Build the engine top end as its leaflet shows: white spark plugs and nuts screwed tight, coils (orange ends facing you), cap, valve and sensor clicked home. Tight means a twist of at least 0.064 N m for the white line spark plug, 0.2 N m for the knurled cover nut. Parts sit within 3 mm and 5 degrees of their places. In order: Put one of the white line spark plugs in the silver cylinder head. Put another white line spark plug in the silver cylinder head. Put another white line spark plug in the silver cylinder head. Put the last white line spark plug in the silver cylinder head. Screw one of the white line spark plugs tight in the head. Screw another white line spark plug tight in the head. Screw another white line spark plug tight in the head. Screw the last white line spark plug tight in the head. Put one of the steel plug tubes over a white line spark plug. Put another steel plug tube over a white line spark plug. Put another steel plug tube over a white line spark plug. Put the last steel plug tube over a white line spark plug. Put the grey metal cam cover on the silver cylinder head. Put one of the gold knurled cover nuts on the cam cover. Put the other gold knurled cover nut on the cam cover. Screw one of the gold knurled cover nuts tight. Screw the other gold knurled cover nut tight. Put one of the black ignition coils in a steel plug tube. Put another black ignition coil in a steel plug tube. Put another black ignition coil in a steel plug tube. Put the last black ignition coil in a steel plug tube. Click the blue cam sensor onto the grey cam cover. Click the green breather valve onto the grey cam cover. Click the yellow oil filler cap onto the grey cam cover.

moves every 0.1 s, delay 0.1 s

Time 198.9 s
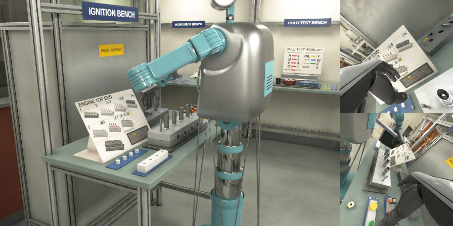C514 R560578739500600500413500451069t515490624i515605624m506544575e644543725 L475590628501600500593499462041t515481625i524425625m506425625e474542551

R449514502500513500500t500513500i500485501 L473493471500518500500
R450514502501513501500t500508500i500488500 L476493472500518500500
R454513502501513501500i500496500 L479493473500516500500
R454513502500513501500t500504500i500498500e464516511 L483492471501516500500
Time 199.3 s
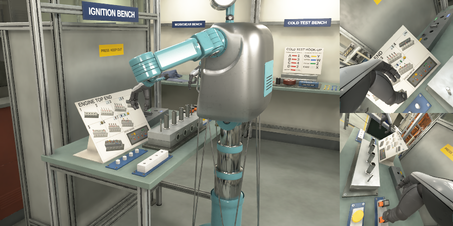C514 R540584740501600500405501468046t515505625i515589625m506544575e633537737 L465587616501600499580499440041t515481625i524425625m506425625e479530530

R449514503500514501500t500501500e457539500 L486492466501518500500
R445515501500514501500e450544494 L490493463500519500500
R444515501501514501500i500499500 L494492461500519500500
R445515501501514501500 L499492461500519500500
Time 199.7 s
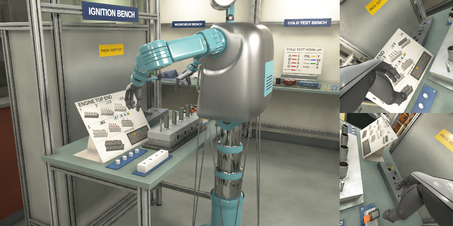C514 R518590741501600499401501487044t515507625i515588625m506544575e615548739 L459584601501600500561499421041t515481625i524425625m506425625e489519515

R445515501501515501500 L503492461500519500500
R445515501501515501500 L507493461500519500500
R445515502501514501500 L511494462500519500500
R445515502501514501500 L513494462500519500500
